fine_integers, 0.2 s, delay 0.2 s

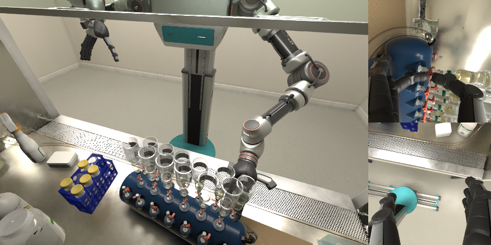R 348 -349 341, 36 8 -93, 27 -96 2, 126, tips 0 -75 145, 23 74 147, 0 74 147, -23 74 147. L 712 351 118, 98 -12 -17, 17 2 98, 6, tips 0 13 129, 23 -78 145, 0 -11 132, -23 -79 145. Base. Camera 949 294 592, -72 -27 -63, -35 94 0
34805,-34946,34150,-30241,-4202,-5816,12610,0,-7530,14509,2303,7362,14674,0,7362,14674,-2303,7362,14674,71241,35117,11759,13643,12617,10169,562,0,1270,12864,2303,-7764,14547,0,-1062,13171,-2303,-7947,14500,0,0,0

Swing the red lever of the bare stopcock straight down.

34811,-34946,34156,-30239,-4196,-5819,12610,0,-7528,14510,2303,7360,14675,0,7360,14675,-2303,7360,14675,69329,35049,12860,13467,12571,10369,1764,0,1882,12869,2303,-9542,13461,0,-1706,13076,-2303,-9531,13486,1,8,2
